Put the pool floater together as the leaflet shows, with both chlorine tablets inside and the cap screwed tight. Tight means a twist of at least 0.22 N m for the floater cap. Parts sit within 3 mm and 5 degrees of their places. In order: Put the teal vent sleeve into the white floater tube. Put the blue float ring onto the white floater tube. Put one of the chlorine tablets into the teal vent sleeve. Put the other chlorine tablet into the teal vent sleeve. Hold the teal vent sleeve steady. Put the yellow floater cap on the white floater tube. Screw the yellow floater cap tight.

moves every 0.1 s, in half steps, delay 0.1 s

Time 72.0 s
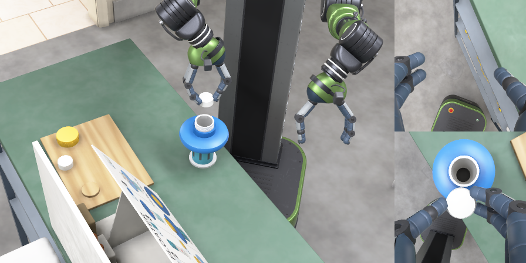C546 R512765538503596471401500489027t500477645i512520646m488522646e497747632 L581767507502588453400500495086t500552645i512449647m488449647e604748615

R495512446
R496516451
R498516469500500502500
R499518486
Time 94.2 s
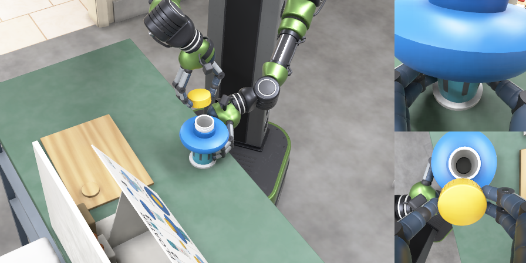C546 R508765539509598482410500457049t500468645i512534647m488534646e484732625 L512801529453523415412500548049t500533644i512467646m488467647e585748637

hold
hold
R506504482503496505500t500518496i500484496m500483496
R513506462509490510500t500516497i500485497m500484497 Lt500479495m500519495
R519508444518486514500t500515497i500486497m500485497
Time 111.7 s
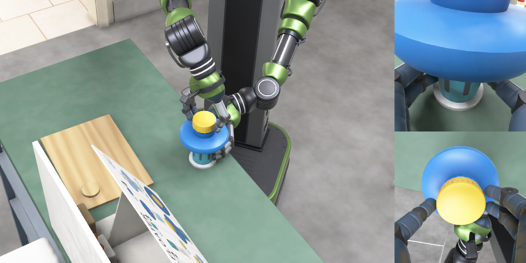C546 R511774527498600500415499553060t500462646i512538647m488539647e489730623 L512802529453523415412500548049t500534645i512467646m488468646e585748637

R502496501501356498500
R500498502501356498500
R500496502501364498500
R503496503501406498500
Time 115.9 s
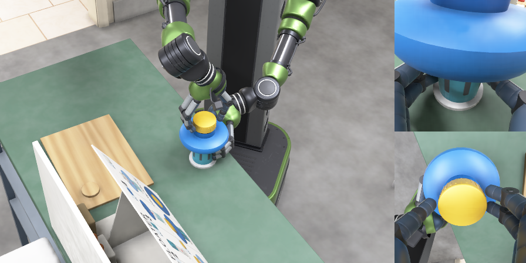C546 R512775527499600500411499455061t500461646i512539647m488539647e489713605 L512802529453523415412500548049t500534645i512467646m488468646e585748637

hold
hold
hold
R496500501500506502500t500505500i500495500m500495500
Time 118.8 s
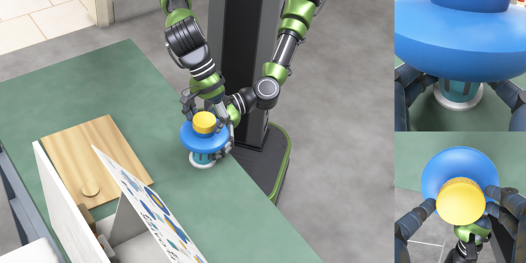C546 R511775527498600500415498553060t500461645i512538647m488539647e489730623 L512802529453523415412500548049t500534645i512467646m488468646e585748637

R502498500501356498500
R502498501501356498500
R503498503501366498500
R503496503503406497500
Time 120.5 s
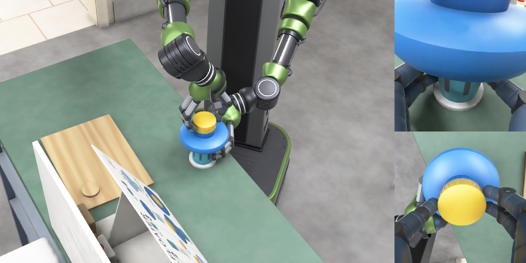C546 R511775527499600500404499473053t500465646i512535647m488536647e488717608 L512802529453523415412500548049t500534645i512467646m488468646e585748637

R499500502498640499500t500511498i500492499
R499500502498640499500t500512498i500492499
R499500502498640499500m500492499
R498500500498634499500
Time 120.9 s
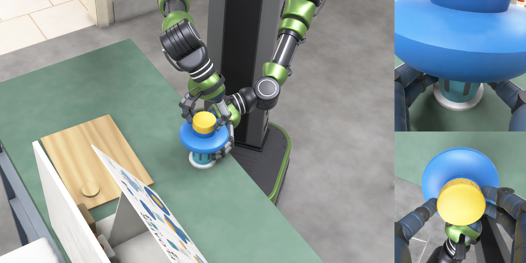C546 R511775527499600501417499555050t500466645i512533646m488534646e488729622 L512802529453523415413500548049t500534645i512467646m488468646e585748637

R500498500496594501500
hold
hold
hold
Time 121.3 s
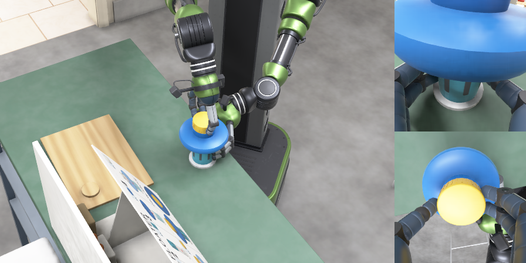C546 R511775527500600500464500593050t500466645i512533647m488534646e491733628 L512802529453523415412500548049t500534645i512467646m488468646e585748637

R500498500500500500500
Rt500509498i500494499m500493499
R500500500t500503500i500498500m500498500
Rt500499500i500501500m500501500
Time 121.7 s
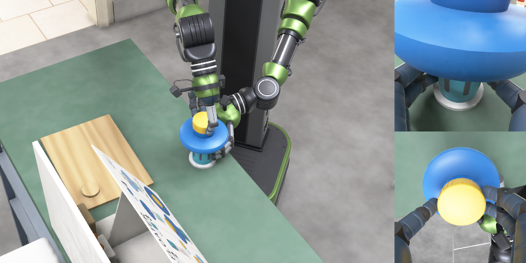C546 R511775527500600500465500594051t500466645i512534647m488535647e491733627 L512802529453523415412500548049t500534645i512467646m488468646e585748637

R500500502500492500500t500498500i500502500m500502500
R500500502500476500500t500496500i500503500m500503500
R500500502500436500500t500496500i500503500m500503500
R500498502500396500500m500502500
R500498500500368500500t500498500i500502500
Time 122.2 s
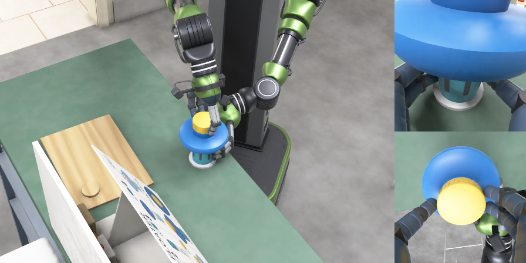C546 R511775527499600501451499587057t500463645i512537647m488538647e490732627 L512802529453523415412500548049t500534645i512467646m488468646e585748637

R502498500500358498500
R502498500500356498500t500499500
R504498501501356498500
R502498501501356498500
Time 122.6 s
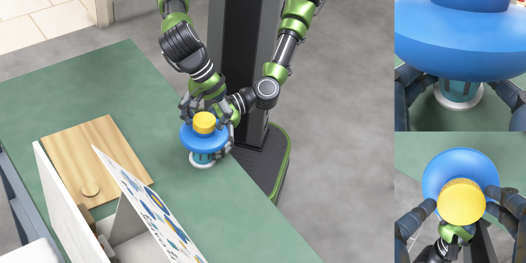C546 R511775527498600499403499522060t500461645i512538647m488539647e488725617 L512802529453523415412500548049t500534645i512467646m488468646e585748637

R503496503503364497500
R503496503503406497500
R501496504502454500500
hold
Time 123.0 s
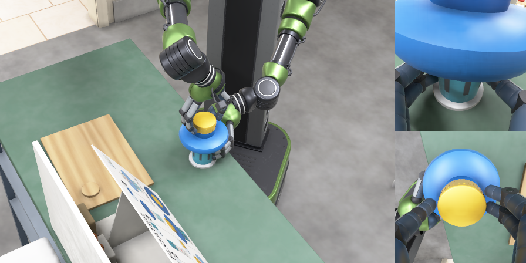C546 R512775527500600500416500445061t500461645i512538647m488539647e489711603 L512802529453523415412500548049t500534645i512468646m488468646e585748637

hold
hold
R499500502500506500500t500504500i500496500m500496500
R499502502500512500500t500505500i500495500m500495500
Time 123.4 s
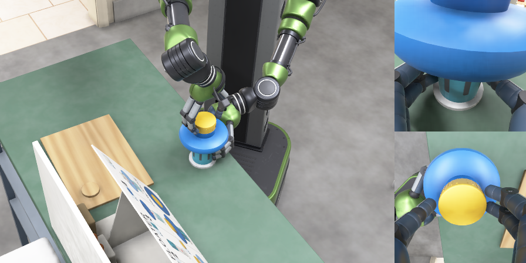C546 R512774527500600500419500441061t500461645i512538647m488539647e490709603 L512802529453523415412500548049t500534645i512467646m488468646e585748637

R499502502500516500500t500505500i500495500m500495500
R499500502500524500500t500505500i500495500m500500499
R498500500500560500500t500505500i500501500m500501500
R498502500500600500500t500502500i500498500m500498500
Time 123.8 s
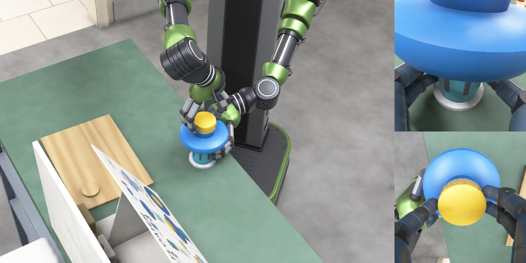C546 R512775527500600500414500448053t500465645i512535647m488536647e489711604 L512802529453523415412500548049t500534645i512467646m488468646e585748637

R498500500500630500500t500507499i500494499m500493500
R497500503500640498500t500511497i500489498m500489498
R499500502498642499500t500513497i500489498m500489498
R499500502498642500500t500514497i500489498
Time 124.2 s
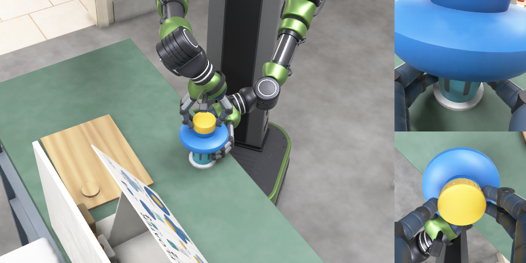C546 R511775527499600501401499515051t500466645i512534647m488535647e488724615 L512802529453523415412500548049t500534645i512468646m488468646e585748637

R499500502498642500500
R500500502498634500500
R500500500496592499500
R502500500496546501500
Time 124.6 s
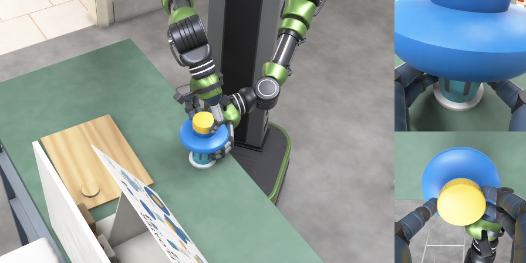C546 R511775527500600501447499585050t500466645i512533646m488534646e490732626 L512802529453523415413500548049t500534645i512468646m488468646e585748637

R500498500498514500500
hold
hold
R502500501t500510498i500492499m500492499
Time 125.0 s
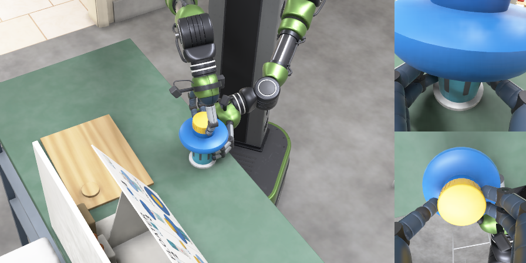C546 R511775527500600500465500594050t500467645i512533646m488534646e491733628 L512802529453523415413500549049t500534645i512467646m488468646e585748637

Rt500503500i500497500m500497500
R500500502500492500500t500499500i500501500m500501500
R500500502500480500500t500498500i500502500m500502500
R502500501500454500500t500497500i500503500m500503500
R504498501500430500500t500497500i500504500m500504500
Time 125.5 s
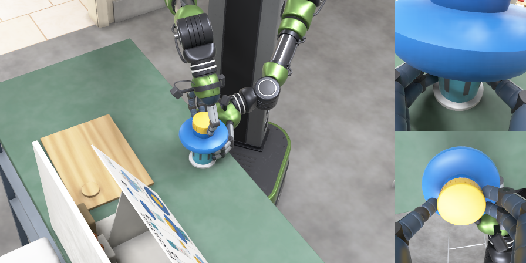C546 R511775527500600500457500591054t500464645i512535647m488536646e491733627 L512802529453523415413500549049t500534645i512467646m488468646e585748637

R504496501500414500500t500497500m500502500
R504496499500412500500t500497500
R502498500500438498500
R500498500500468498500
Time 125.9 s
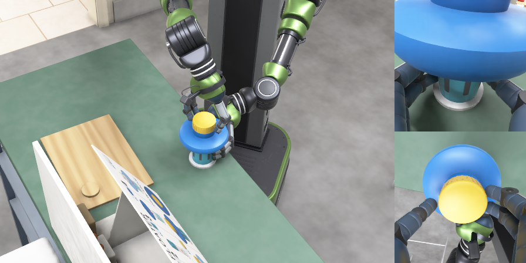C546 R512775527499600500419499559060t500461645i512538647m488538646e489730623 L512802529453523415413500548049t500534645i512467646m488468646e585748637

hold
hold
hold
R498500500500508500500t500505500i500495500m500495500
R496500499500514500500
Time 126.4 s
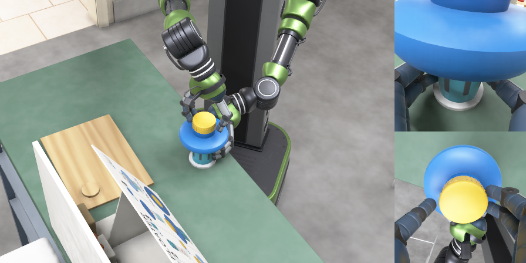C546 R512775527500600500415500552061t500461645i512539647m488538646e488729622 L512802529453523415413500548049t500534645i512467646m488468646e585748637

R496500499500516500500t500505500i500495500m500495500
R498498500500518500500t500505500i500501500m500501500
R500498500500518500500t500505500i500501500
R500500500500522500500t500502500i500497500m500497500
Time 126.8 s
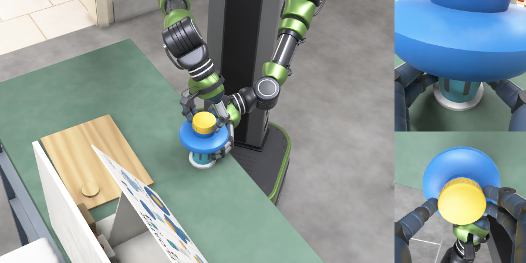C546 R511775527500600500420500560053t500465645i512536647m488536647e488730622 L512802529453523415413500548049t500534645i512467646m488468646e585748637

R498500500500538500500t500505499i500493499m500492499
R499500502500560500500t500509498i500489499m500488499
R499500502498574500500t500510497i500491498
R500500500498576500500t500512497i500491498
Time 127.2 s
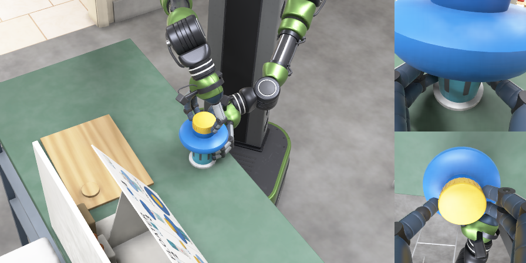C546 R511775527500600501435500576051t500467645i512534647m488535647e489731625 L512802529453523415413500548049t500534645i512467646m488468646e585748637

R500500500498554500500
Ri500491499
Rt500511498i500492499m500489498
R502500501500504500500
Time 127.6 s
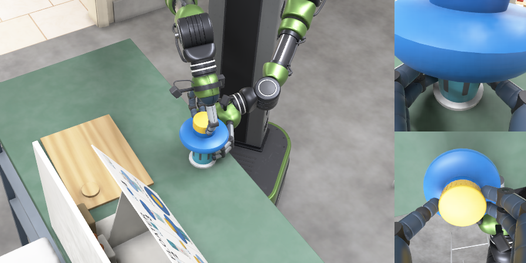C546 R511775527500600500464500593050t500468645i512533646m488536647e491733627 L512802529452523415413500549049t500533645i512467646m488467646e585748637

hold
hold
R500500502500500500500
hold
hold
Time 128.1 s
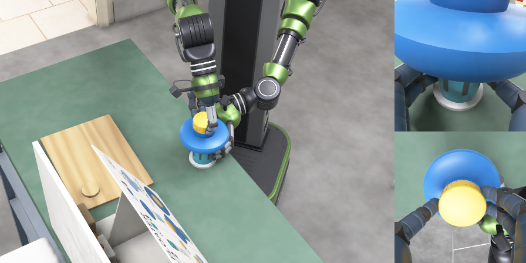C546 R510775527500600500464500593049t500467645i512533646m488536647e491733627 L512802529452523415413500549049t500533645i512467646m488467646e585748637

hold
R500500502500500500500
hold
hold
hold
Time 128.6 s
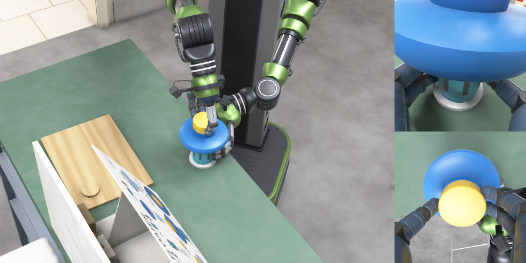C546 R510775527499600500463500593049t500467645i512533646m488535647e491733627 L512802529452523415413500549049t500533645i512467646m488467646e585748637

Rt500510498i500493499 Lt500479495i500516497m500517496
R502500501500498500500t500505499i500497499m500495499 L500508502t500490499i500508499m500508499
R505498503500492500500t500499500i500501500m500501500 L500506502t500501500i500500501m500500501
R505498503500488500500t500498500i500502500m500502500 L500504502t500502500i500499500m500499500
R505494503500484500500t500497500i500503500m500503500 L500500502t500503500i500498500m500498500
R501474504496486507500t500496500i500504500m500504500 L500494502t500503500i500497499m500497499
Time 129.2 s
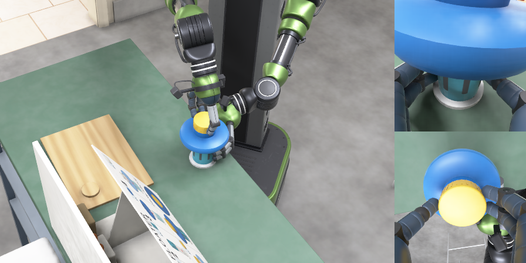C546 R511775527499600500459500591053t500465645i512535646m488537647e491733627 L512802529453524415413500548053t500536645i512465647m488465647e585748637

R501446510490488517500t500490500i500509500m500508500 L502492508500498500500t500509500i500491500m500491500
R499422527483488529500t500483501i500518500m500515500 L514490532t500516500i500484500m500484500
R497412546477484539500i500515500m500512500 L532488562m500485500
R496418557475484541500i500509500 L547482587
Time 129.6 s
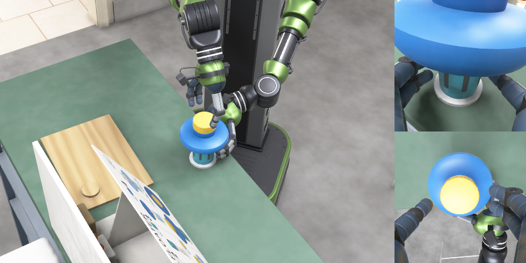C546 R511765529488599492451501587077t500453646i512547647m488548647e492734629 L513801531454524415412500548075t500547645i512455647m488455647e586748640

R496430557478486536500 L551476596t500504500i500496500
R494452543485490529500 L542478578
R495470528490494519500 L528484553
R497486511 L514492523
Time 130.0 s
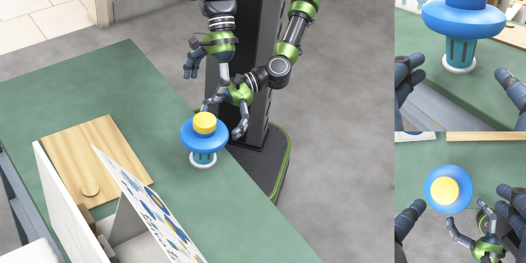C546 R510753537469593478444501583087t500447646i512552647m488552647e494738638 L522797547454524415412500548087t500553645i512449647m488448646e593747656

R499494504499498504500
L500498502
L499498502500500500500
hold
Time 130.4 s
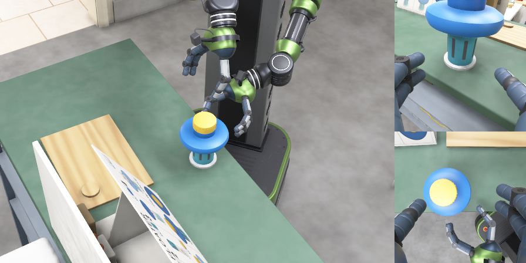C546 R509752538466591477443500582087t500447646i512552647m488552647e495739640 L523797548454524415412500548088t500553645i512448647m488448646e594746659

R499498504
hold
hold
hold
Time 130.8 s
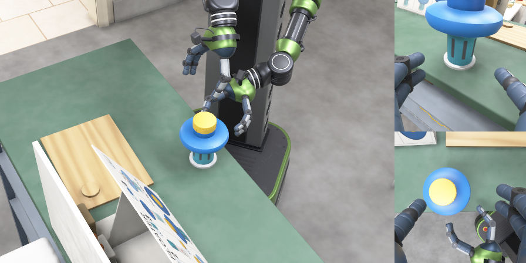C546 R509752538466591477443500582087t500447646i512552647m488552647e495739640 L523797548454524415412500548088t500553645i512448647m488448646e594746660

L498500500
hold
hold
hold
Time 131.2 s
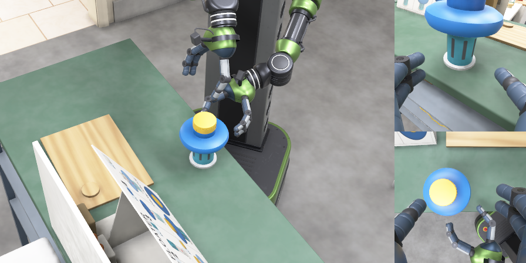C546 R509752538466591477443500582087t500447646i512552647m488552647e495739640 L523797548454524415412500548088t500553645i512448647m488448646e594746659

hold
hold
hold
hold
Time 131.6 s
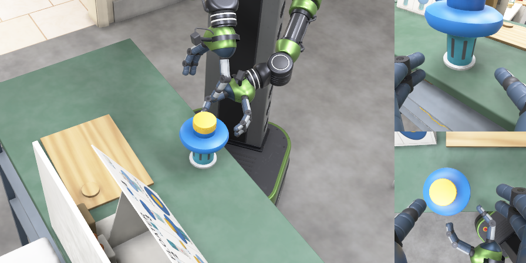C546 R509752538466591477443500582087t500447646i512552647m488552647e495739640 L523797548454524415412500548088t500553645i512448647m488448646e594746659

done
